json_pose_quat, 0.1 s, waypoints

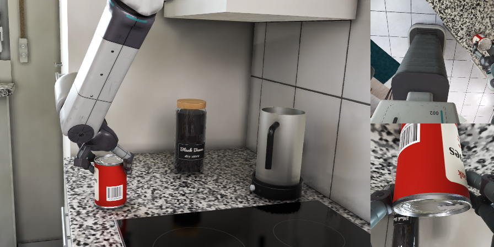R 287 -345 91, 61 12 -79, -19 98 0, 66, tips 0 -43 145, 12 41 146, -12 38 146. L 413 -49 608, 0 0 -100, 0 -100 0, 126, tips 0 75 145, 12 -74 147, -12 -74 147. Camera -459 -916 405, 87 44 -21, 46 -89 4
{"right": {"position": [0.287, -0.345, 0.091], "rotation": [0.325, -0.091, 0.941, 0.031], "gripper": 0.066, "thumb": [0.000, -0.043, 0.145], "index": [0.012, 0.041, 0.146], "middle": [-0.012, 0.038, 0.146]}, "left": {"position": [0.413, -0.049, 0.608], "rotation": [0.001, -1.000, -0.001, 0.001], "gripper": 0.126, "thumb": [0.000, 0.075, 0.145], "index": [0.012, -0.074, 0.147], "middle": [-0.012, -0.074, 0.147]}}

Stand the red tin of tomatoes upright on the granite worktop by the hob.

{"right": {"position": [0.287, -0.345, 0.092], "rotation": [0.324, -0.087, 0.942, 0.028], "gripper": 0.069, "thumb": [0.000, -0.044, 0.145], "index": [0.012, 0.042, 0.146], "middle": [-0.012, 0.040, 0.146]}, "left": {"rotation": [0.000, -1.000, -0.001, 0.001]}}
